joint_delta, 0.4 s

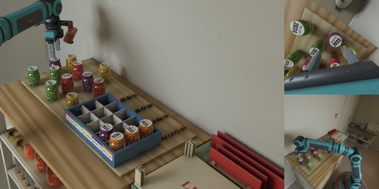R joints -47 20 72 0 88 74, 605 581 148, 0 0 -100, 46 89 0, 68. Camera 371 -1114 946, 32 79 -53, 93 -36 3

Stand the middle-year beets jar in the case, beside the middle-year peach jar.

R487515494503489513500
